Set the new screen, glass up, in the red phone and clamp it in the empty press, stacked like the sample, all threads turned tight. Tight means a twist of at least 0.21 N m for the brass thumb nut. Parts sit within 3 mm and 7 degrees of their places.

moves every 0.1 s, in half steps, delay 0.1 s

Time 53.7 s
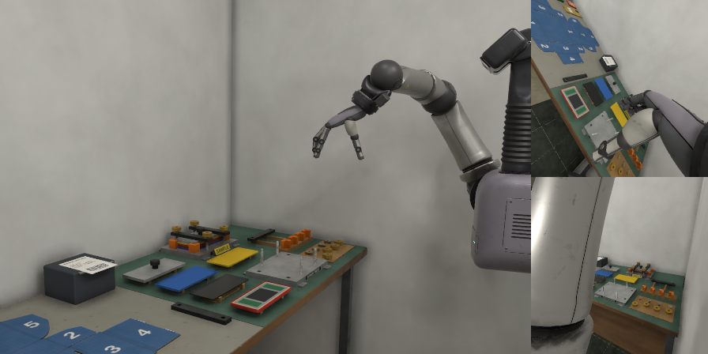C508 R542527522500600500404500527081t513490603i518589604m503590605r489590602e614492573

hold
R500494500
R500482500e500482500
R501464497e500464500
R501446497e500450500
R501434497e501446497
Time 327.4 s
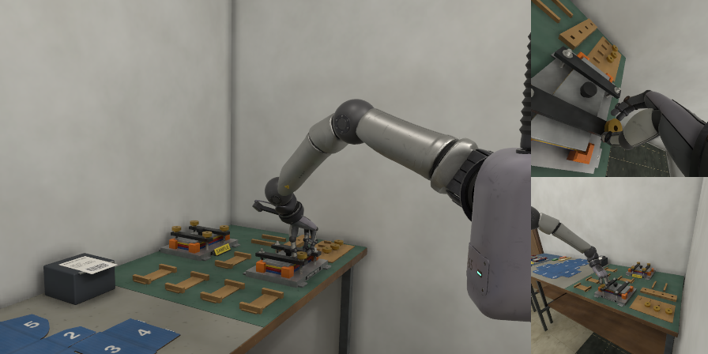C508 R525596558500600500576500564031t512514605i520556606m506558605r492537546e546507493

R519498524t501505499
R529498516
R536498506t500508499
R539498494t498509499
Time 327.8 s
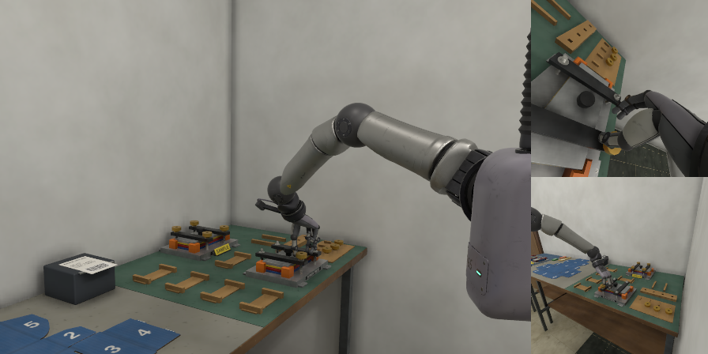C508 R528596562500600500577500564036t516512605i520560605m505561606r492537546e548509496

R535498480t495509499
R530498469
R513500461t490502500
R498500461t489496500
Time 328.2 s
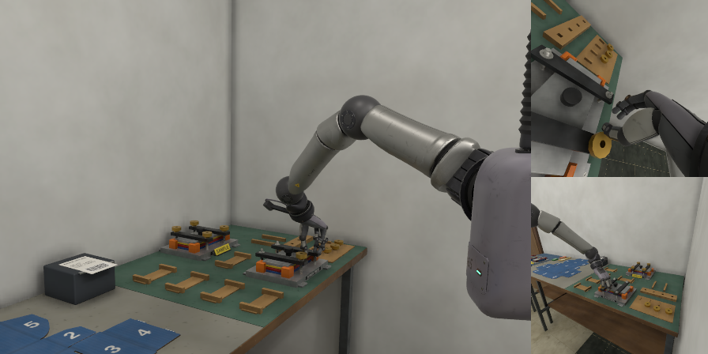C508 R533595560500600500577500564022t518526603i520560605m505561606r492537546e549505495

R484500470t491493501
R476500480t494490501e483504486
R472500495t497489502
R470500507t501489501
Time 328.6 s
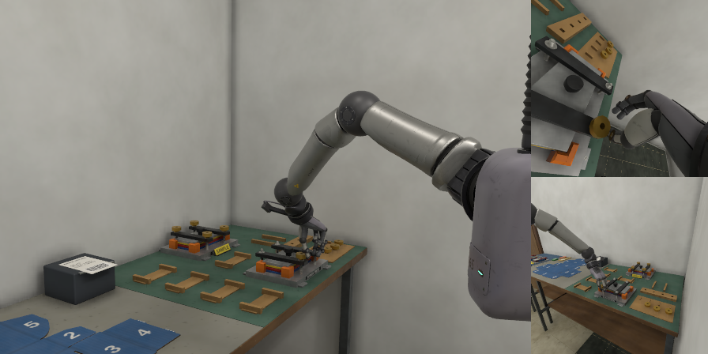C508 R530596555500600500577500564028t506520603i520560605m505561606r492537546e547504492

R475500518t503493501
R480500524t507495501
R489500529t509499501
R500498529t510503501
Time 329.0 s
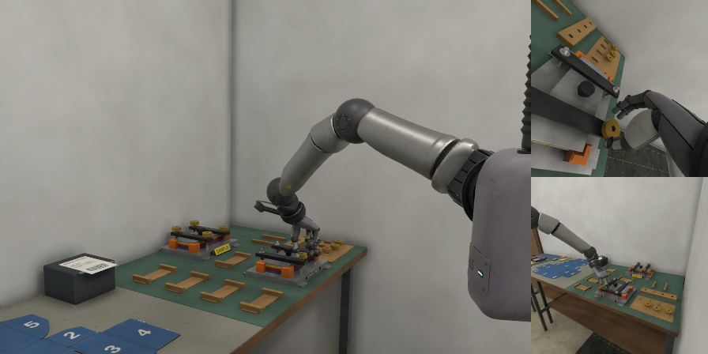C508 R526596558500600500576500565038t506510604i520560605m505561606r492537546e546507493

R513498525t508506500
R526498519t506508500
R534498507t502507500
R535498495t500508499
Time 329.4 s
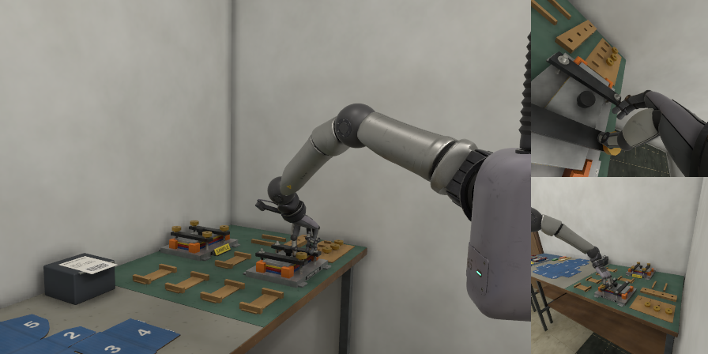C508 R528596562500600500576500564036t517512605i520560605m505561606r492537546e547509496

R531498482t497508499
R526498471t495507499
R516498462t491504500
R504498459t489498501
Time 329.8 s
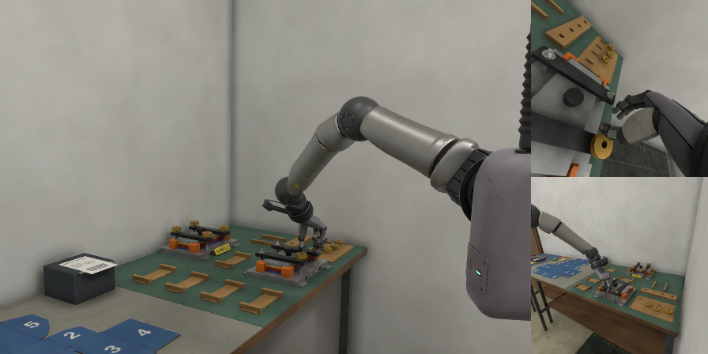C508 R532596560500600500577500564023t522525603i520560605m505561606r492537546e549505495

R489500465t489493501
R476502476t491489502
R470502491t494487502
R469502503t498487502
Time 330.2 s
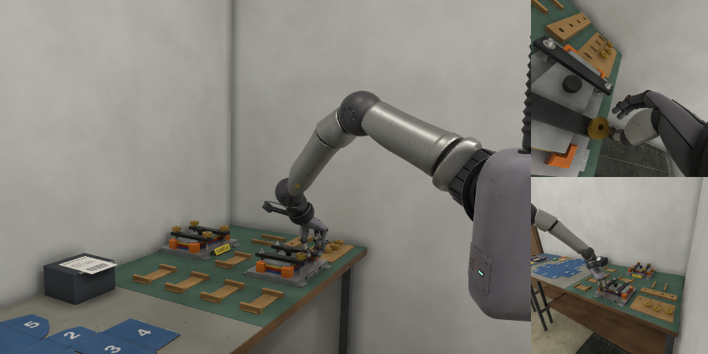C508 R531596555500600500577500564023t508525603i520560605m505561606r492537546e548503493

R472500515t502489501
R475500522t506492501
R484498527t509496501
R495500528t510501501e498524510
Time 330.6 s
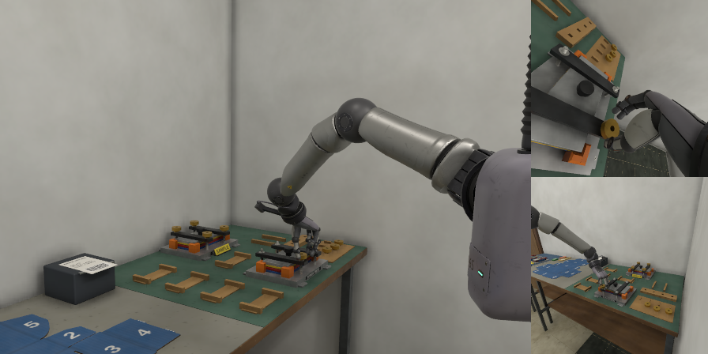C508 R526596558500600500576500565039t506509604i520560605m505561606r492537546e547508494

R510498526t509505500
R520500520t506507500
R519498509t503507499
Rt500508499
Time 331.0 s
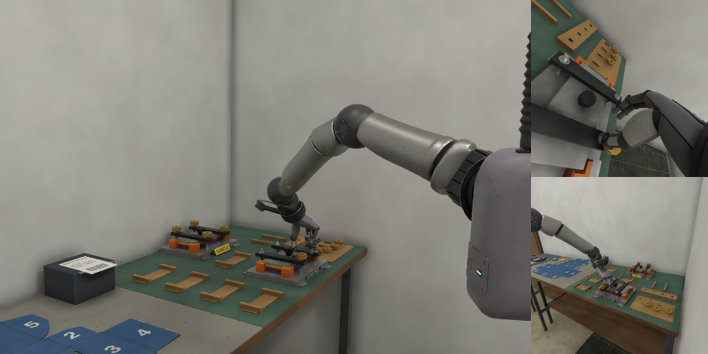C508 R527596562500600500576500564036t517512605i520560605m505561606r492537546e547509496

Rt498506499
Rt497506499
Rt496505500
Rt495505500
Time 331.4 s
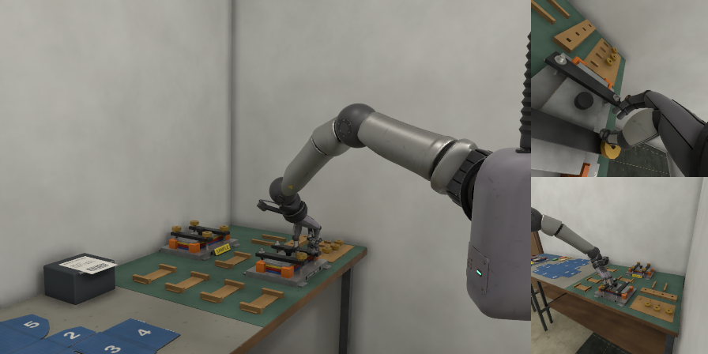C508 R528596562500600500576500564031t517517604i520560605m505561606r492537546e548509496

Rt494504500
hold
Rt494502499
Rt494501499
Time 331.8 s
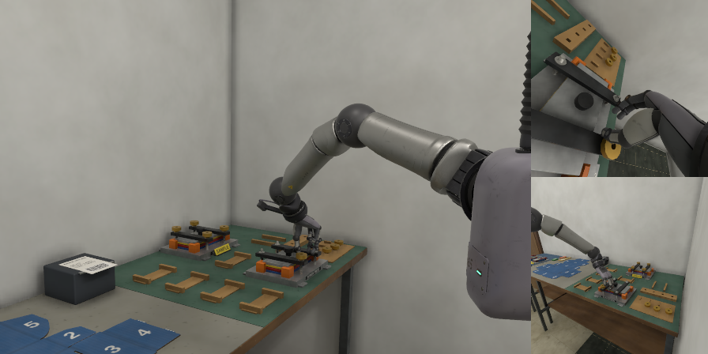C508 R528596563500600500576500564028t516520604i520560605m505561606r492537546e548509496

Rt493500499
hold
R505494496t492494500i500506500m500505500r500499503
R505484496t492493500r500499504
R505470496t492492500i500504500r500499504
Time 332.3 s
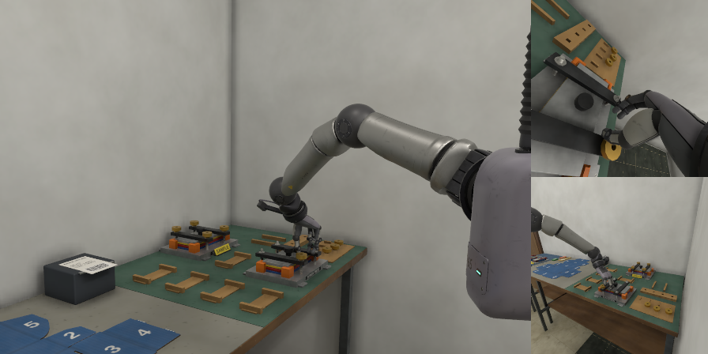C508 R528596563500600500577500564032t515518604i521563605m505563606r492536548e548509496

R504454494t491492500r500499505
R503446492r500499504
R501450493t494495500r500499504
R501462497t503501500i499500500
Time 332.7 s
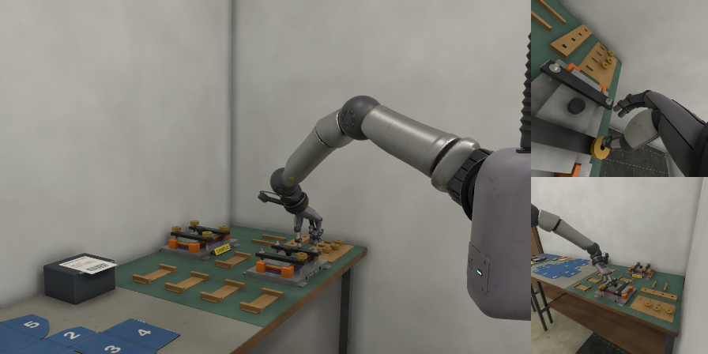C508 R529589562500600500577500564042t507511604i521566605m505566606r492534553e549505495

Rt505502500
R500490500t505502500
hold
hold
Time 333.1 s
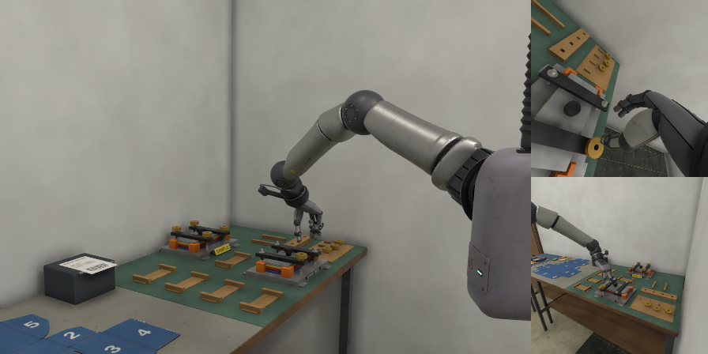C508 R529586562500600500576500565041t512512604i520566605m505566606r492534555e550502495

Rt501501500
hold
B503494496
B509483487
B517470477
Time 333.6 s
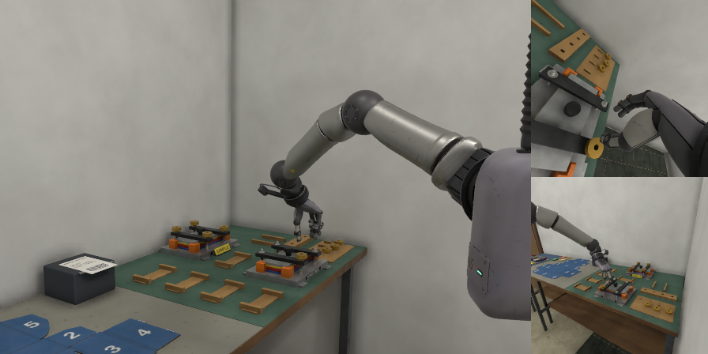C508 R529585564500600500577500564040t513513604i520566605m505566606r492534555e551503499

B523459469
R496506506500500500500 B527451464
B527449462
B526452464
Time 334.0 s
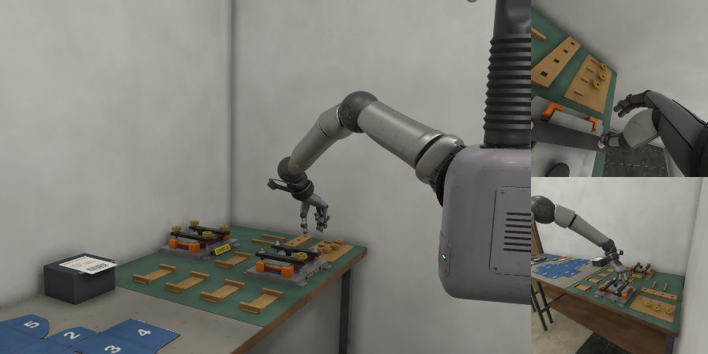C508 R537586591500600500583500556040t513513604i520566605m505566606r492534555e553502525

R504494494 B523458468
B518468475
B510481485
hold
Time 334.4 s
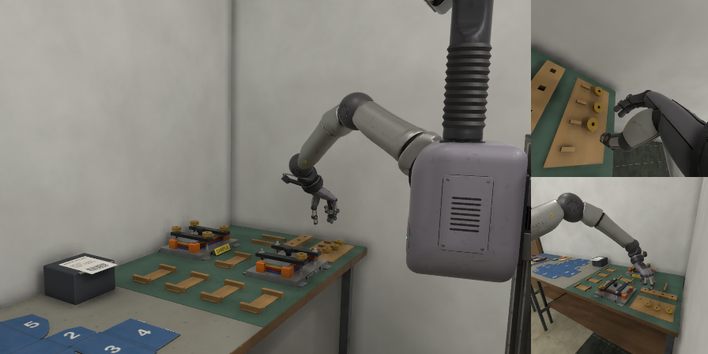C508 R546586612500600500587500549040t513513604i520566605m505566606r492534555e555502541

hold
hold
hold
hold
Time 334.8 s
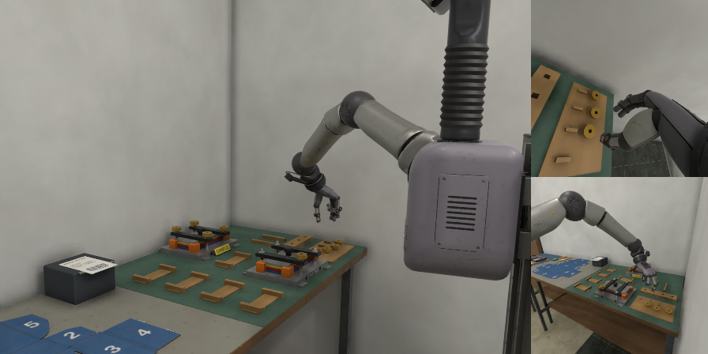C508 R548585613500600501587500549040t513513604i520566605m505566606r492534555e556502543

hold
hold
hold
R502502495500488500500t500499500i500501500m500501500
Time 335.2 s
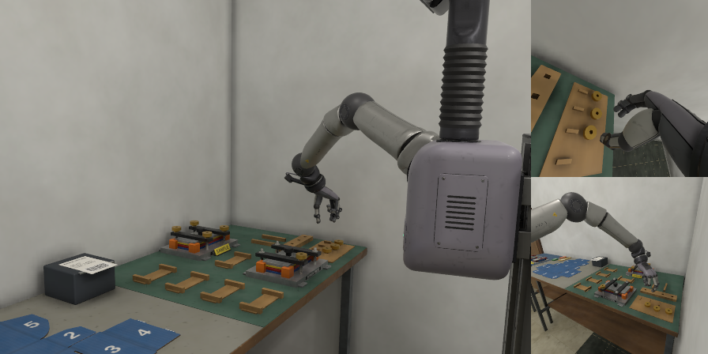C508 R548586614500600500587500549040t513513604i520566605m505566606r492534555e556502543

R503512497500474500500
R504524494500450500500
R505534491500430500500
R505542487500410500500e503476488
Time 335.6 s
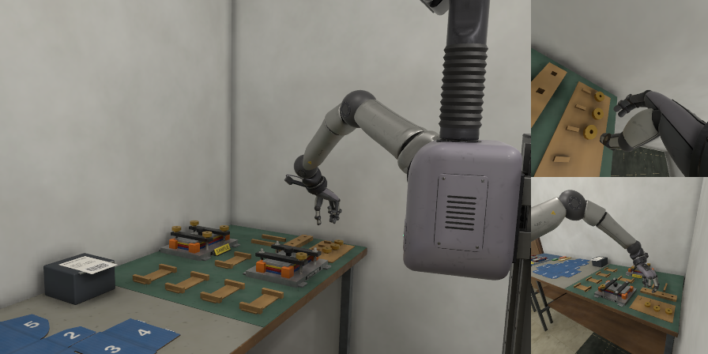C508 R548588614500600500580500560042t513512604i520566605m505566606r492534555e557500543

R505548487500400500500
R505550487500398500500
R505548487500406500500
R504538485498424501500e403552458
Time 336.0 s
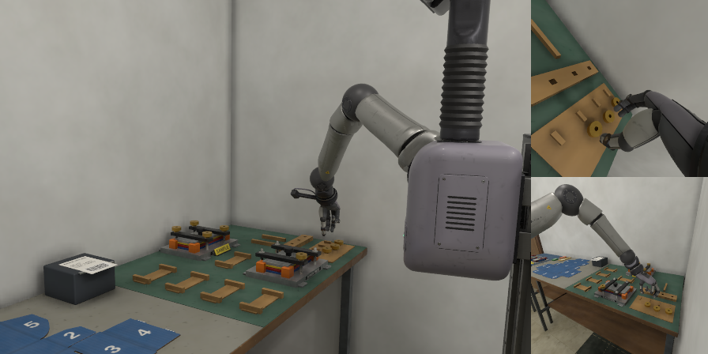C508 R549596612500600501537499593042t513512604i520567605m505566606r492534555e556497541

R500526485498446501500
R496512491498470501500
R497504497501486502500
R500500500
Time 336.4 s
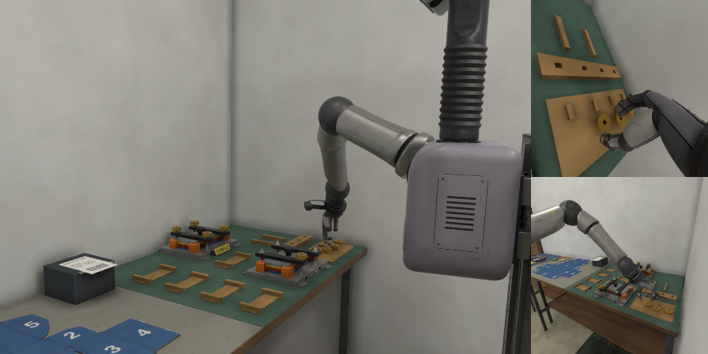C508 R549601610501600500501500600042t513512604i520567605m505566606r492534555e542506534

hold
hold
hold
hold
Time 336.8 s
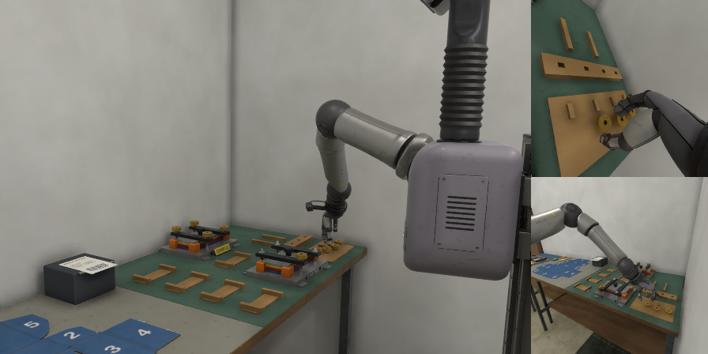C508 R549602611500600500499500600042t513512604i520567605m505566606r492534555e541507534

hold
R499506503
R498516505
R498530505
R500538504
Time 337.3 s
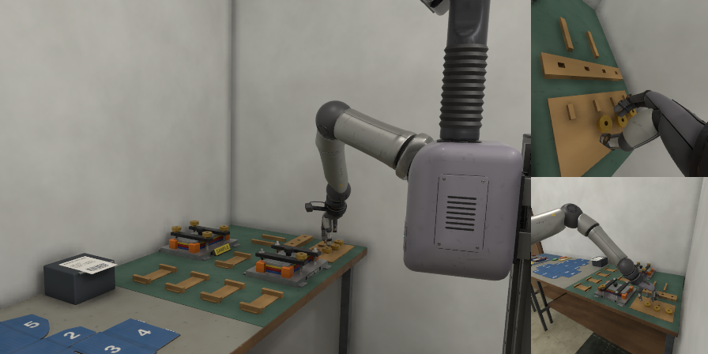C508 R549603611500600500499500600042t513512604i520567605m505566606r492534555e541508535

R499534503500500500500
R500524500
R499512498
hold
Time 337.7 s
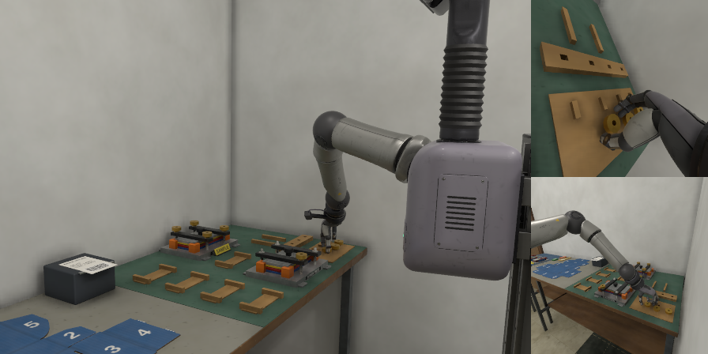C508 R549609612500600500499500600042t513512604i520567605m505566606r492534555e540514536

hold
hold
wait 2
Rt500505500i500495500m500494500
hold
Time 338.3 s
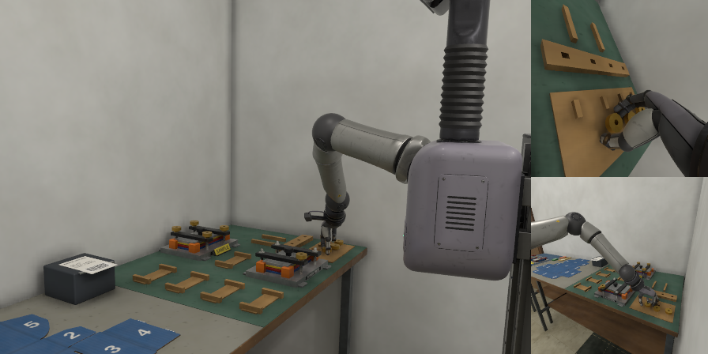C508 R549609612500600500499500600042t513512604i520566605m505566606r492534555e539515536

Rt500505500i500495500m500494500
Rt500504500i500495500m500494500
Rt500504500i500495500m500494500
Rt500504500i500495500m500494499
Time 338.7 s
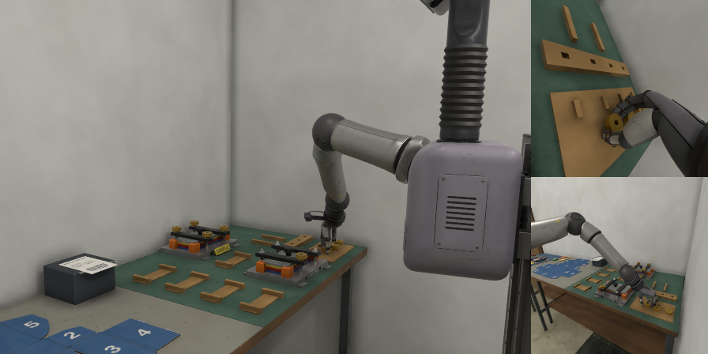C508 R549609612500600500499500600029t513518604i520560605m505558606r492534555e539515536

Rt500501500i500495500m500499499
Rt500499500i500495500
Rt500501500i500499500m500499500
Rt500508499i500498499m500496499
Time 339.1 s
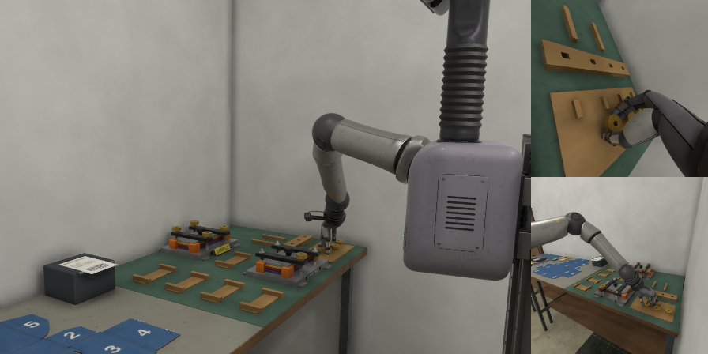C508 R549609612500600500499500600026t513517605i520555606m505557605r492534555e539515536

Rt501514497i500496498m500494498r500500498
Rt501512497
Rt501511497i499495499m500494498r500500497
Ri499494499
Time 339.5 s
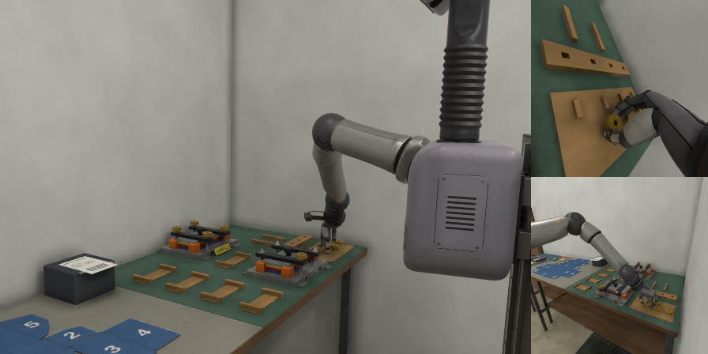C508 R549609612500600500499500600023t513520604i520555605m505556605r492534553e539515536

Rt501511498m500493498r500500498
Rr500500498
Rt501512497r500500498
Rt501513497r500500498
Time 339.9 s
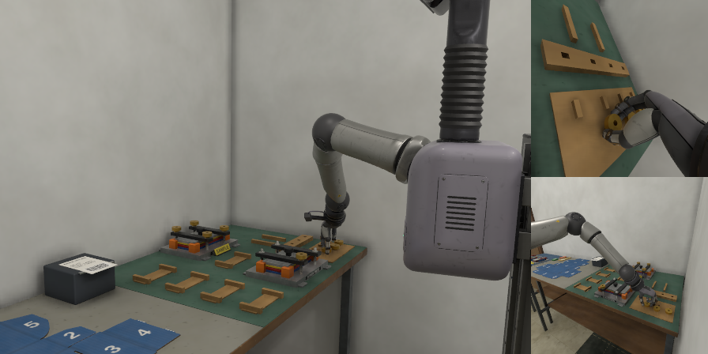C508 R549609612500600500499500600023t513520604i520555605m506555605r492534550e539515536

Rr500500498
hold
hold
R500498496r500501499
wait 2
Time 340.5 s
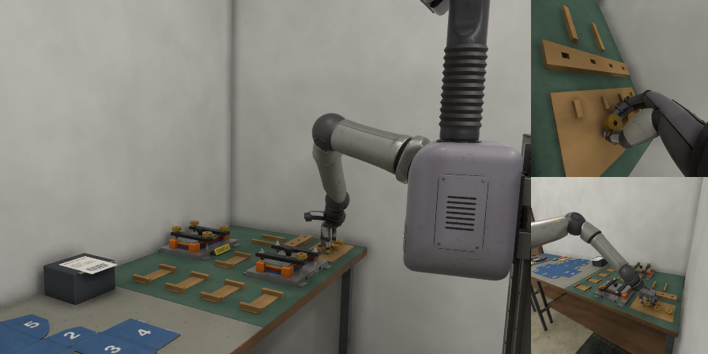C508 R549609612500600500499500600023t513520604i520555605m506555605r492535548e539515536

Rr500501499
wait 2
R499488498
R495478493
R477460484500496500500
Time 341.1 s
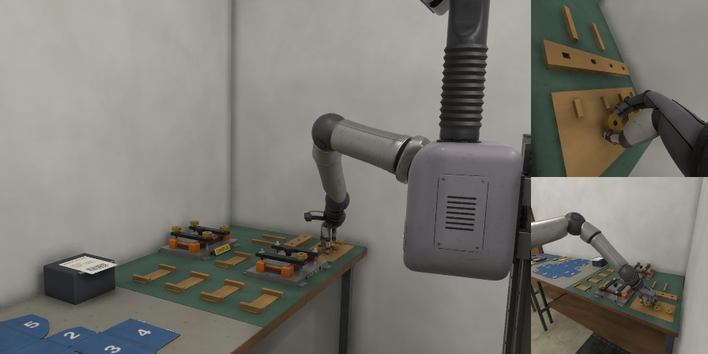C508 R549609612500600500499500600023t513520604i520555605m506555605r492536547e539515535

R456448469500490500500
R425440454500484500500
R401440439500480500500t502513497i499494498e497428453
R383446429500478500500t502515497i499493498m499493497
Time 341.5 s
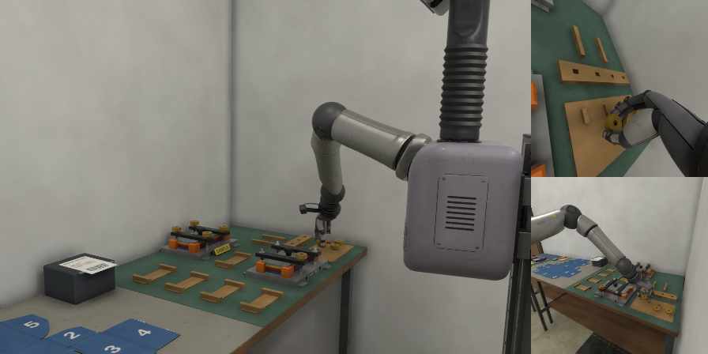C508 R540601607500600500493500600023t513520604i520555605m506555605r492536547e538504529

R376452424500476500500m499492497
R380462426500476500500t502515496
R390472430500478500500
R415484446500484500500
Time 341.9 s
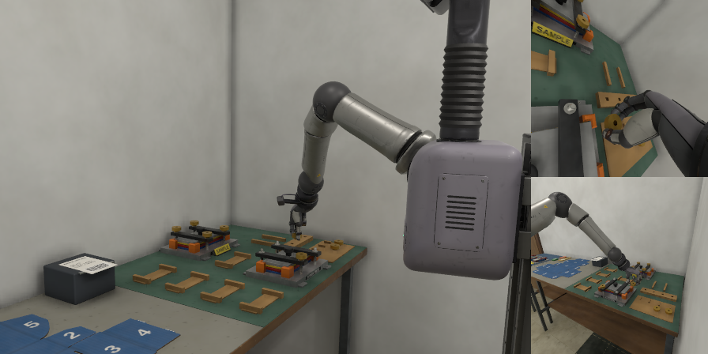C508 R522594596500600500482500598023t513520605i520555605m505555605r492536547e538496523

R442492462500490500500
R471498480
R487498490
R498498496498498501500
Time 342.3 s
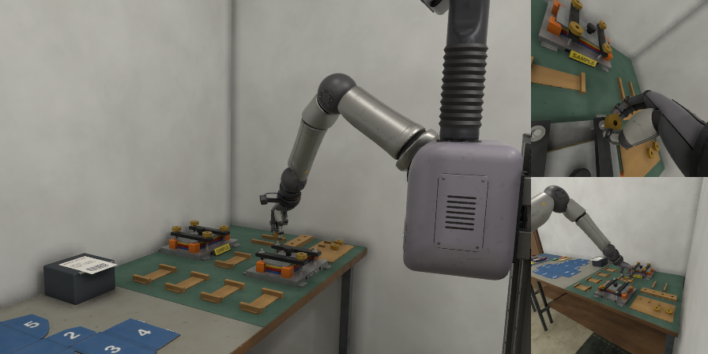C508 R510592589500600500474500597022t514520604i520555605m505555605r492536547e540493523

hold
hold
R501498497
hold
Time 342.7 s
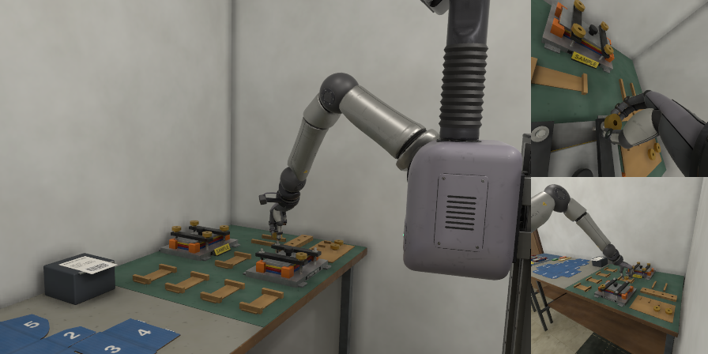C508 R510592589500600499474501596022t514520604i520555605m505555605r492536547e542492524

hold
R502502499502500499500
R503506501
R503512501
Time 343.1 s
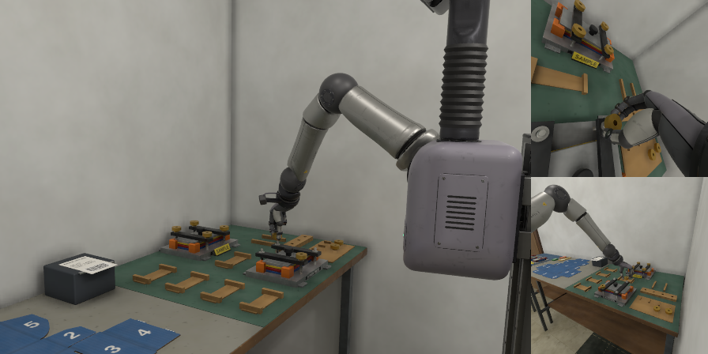C508 R510592589500600500473500596022t514520604i520555605m505555605r492536547e541492524

R503516501503500501500
R502514499
R499510498t500515497i498492498m500493498
R498504496
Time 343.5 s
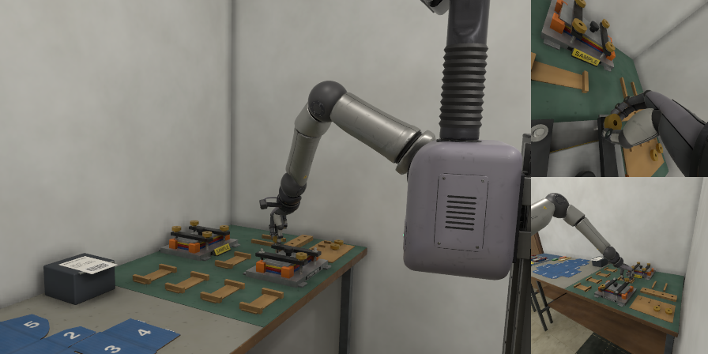C508 R510595590500600501473499596022t514520604i520555605m505555605r492536547e535497519

R501502497
hold
hold
hold
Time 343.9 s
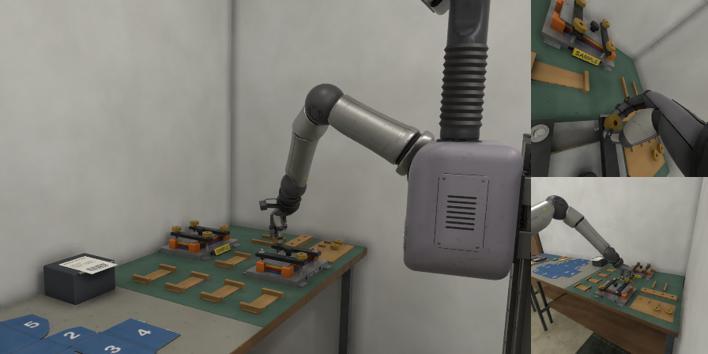C508 R510596590500600501473499596023t513520605i519555606m505555606r492536547e533499518

R501500497500524500500e543478547
R502500499500550500500
R502498499501584502500e548494564
R502498499498608501500
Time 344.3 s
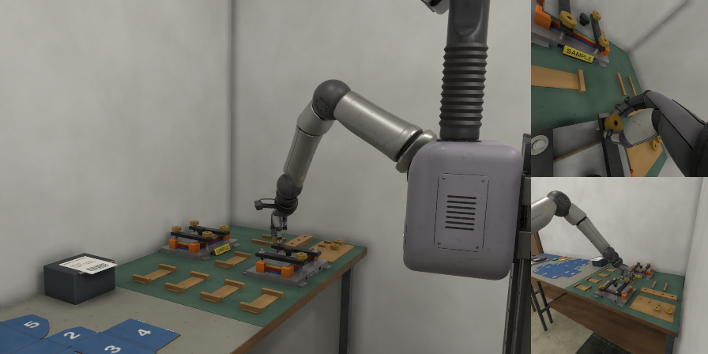C508 R510596590500600501490499599022t512520605i519555605m505555606r492536547e538496523

R503500497498624501500e492544526
R502500495498630501500
R502500495498632501500t504516496i499494498
R501500493498628501500e492594541
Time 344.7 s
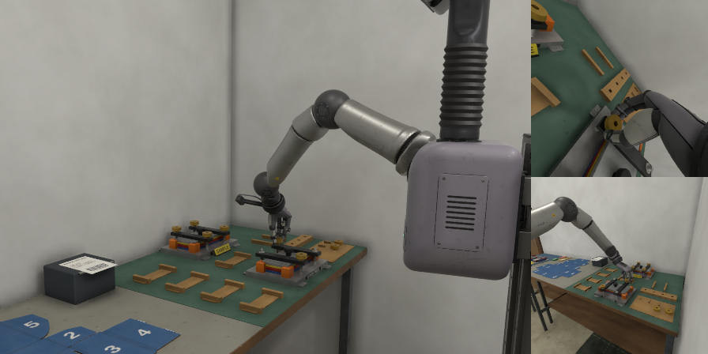C508 R510596590500600501557499582022t511519605i519554605m505555606r492536547e539501529

R501500493498612501500
R502500495498590501500e508586538
R502498495500558500500
hold
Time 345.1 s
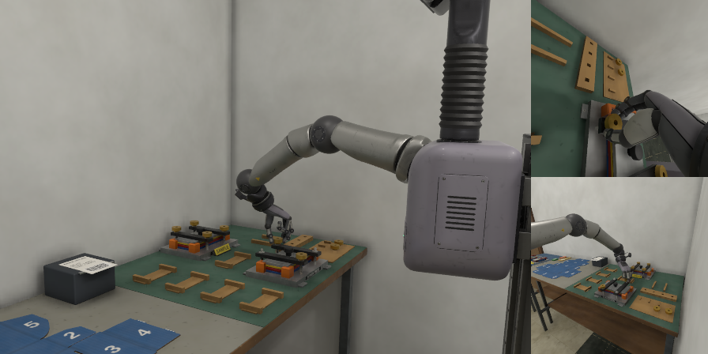C508 R510596590500600501594500534022t512521605i519555605m505555606r492536547e538516535

hold
hold
hold
R509496500t501511497i499494498m500494497
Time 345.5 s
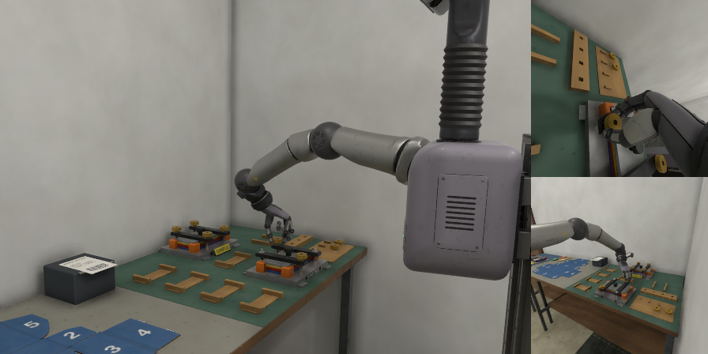C508 R510596589500600501596500527022t513520605i519555605m505555606r492536547e538520536

R517494503t500504499i500498499m500498499
R516494512t500499500i500501500m500501500
R514494522t500499500i500504501m500503501
R516496526t501500500i500505501m500505501
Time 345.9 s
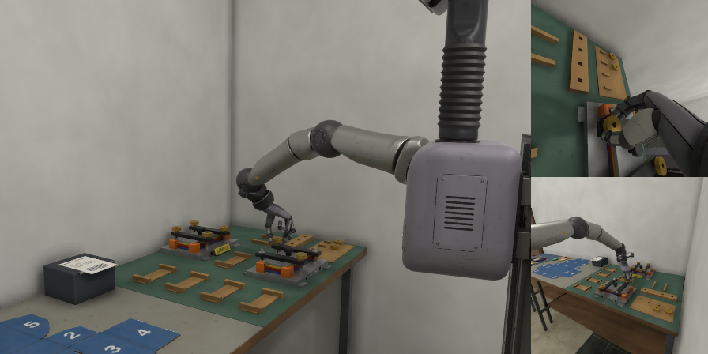C508 R512596591500600501596500527030t512514605i519556605m505556605r492536547e539520537

R519498524t502502499i500505500m500505500
R526498515
R531496506t501506499
R534496492t500508499
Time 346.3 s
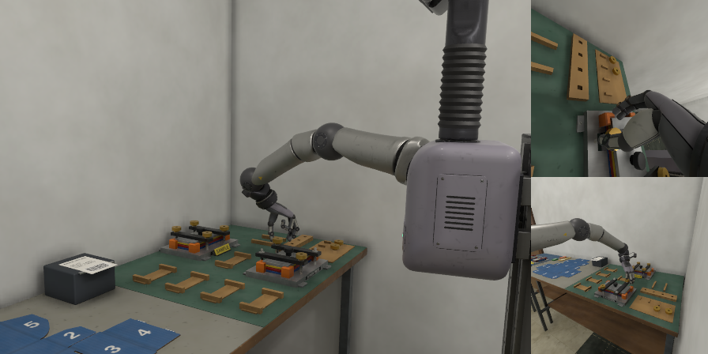C508 R514596594500600501596500527038t514510605i519560605m505560605r492536547e540520538

R532496479t498509499
R526498469t495510499
R513498461t492510500
R499498459t490506500
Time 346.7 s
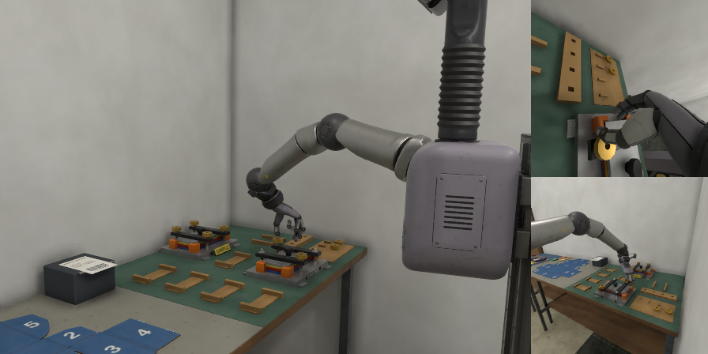C508 R519596592500600501597500526027t523521603i519561605m505561605r492536547e543513539

R483500462t489499501
R473500475t487493501
R468502488t489490501
R469502505t493487501
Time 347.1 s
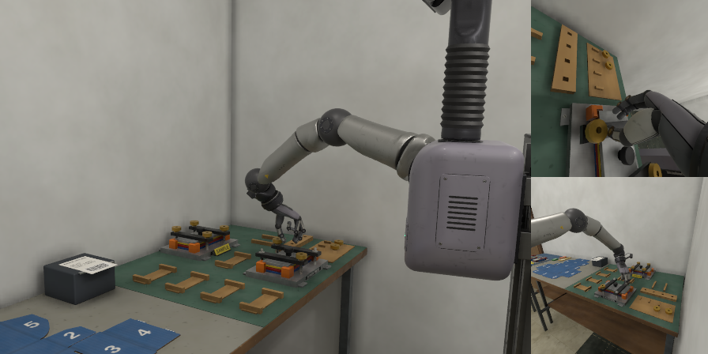C508 R517595587500600501596500526022t510526603i519561605m505561605r492536547e542512538

R474500516t498488501
R485498524t501491501
R492496527t504494501
R502498530t505498501
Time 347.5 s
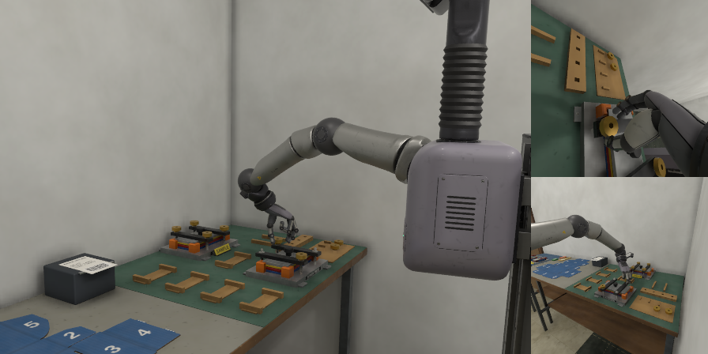C508 R513596590500600501596500527036t506512604i519561605m505561605r492536547e540517537

R511498526t506501500
R521498517t506504500
R527498508t505506500
R531498497t505509500
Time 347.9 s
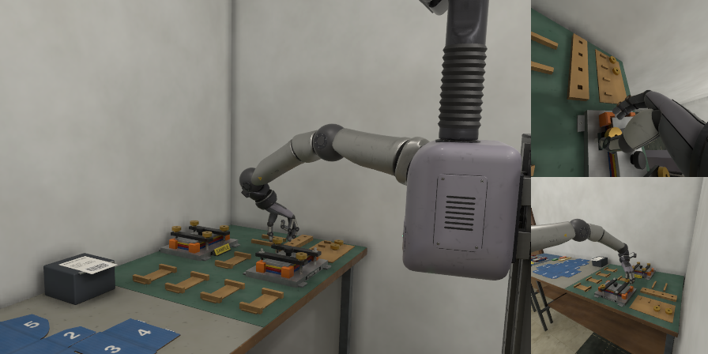C508 R514596594500600501596500527041t513507605i519561605m505561605r492536547e541520539

R533498485t503511500
R527498473t499512499
R519498463t495512499
R506498458t493509499
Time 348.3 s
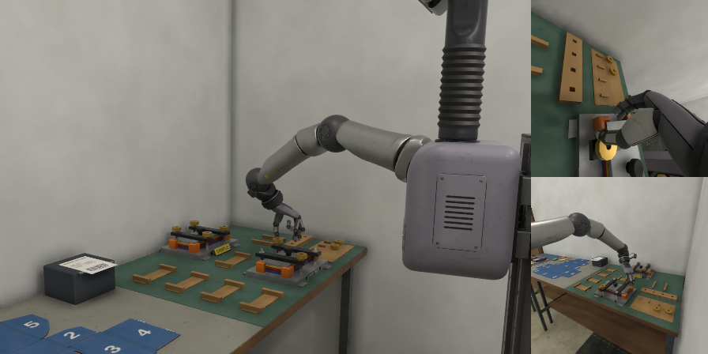C508 R518596593500600501597500526034t525514604i519561605m505561605r492536547e543516540

R492498458t490503500
R476500467t490497501
R469502479t488492502
R468502497t490488502
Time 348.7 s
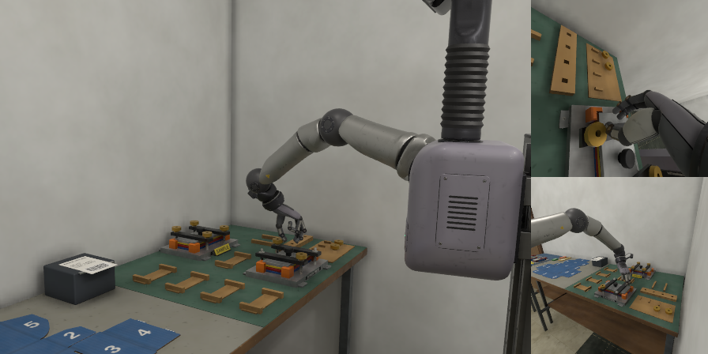C508 R518595588500600501597500526019t515529602i519561605m505561605r492536547e543512538

R469502509t494484502
R477502521t498484502
R484500527t503487501
R496498530t506492501
